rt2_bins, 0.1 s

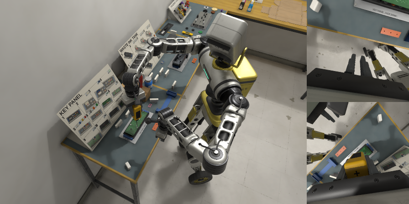R 484 67 1056, -8 19 -98, 91 41 1, 42. L 359 200 972, 0 0 -100, -59 -81 0, 15. Base. Camera 519 721 1960, -12 -61 -78, -99 16 2

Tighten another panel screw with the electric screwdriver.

0 128 128 128 128 128 128 181 128 128 128 128 128 128 220 128 128 128
